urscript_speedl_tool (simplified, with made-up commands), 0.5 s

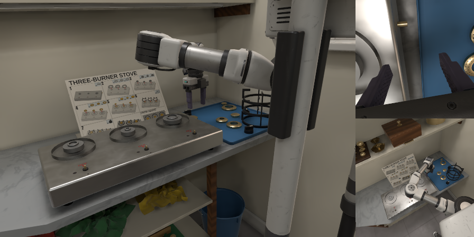R 65 319 1029, 0 100 -1, 75 0 66, 70. Base. Camera 1269, -2 35 94, 100 6 0

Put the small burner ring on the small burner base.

speedl(in_tool([-0.022, 0.217, 0.053, -0.01, 0.00, -0.26]), a=5)
rq_move(93)
set_base([0.000, 0.000, 0.000])
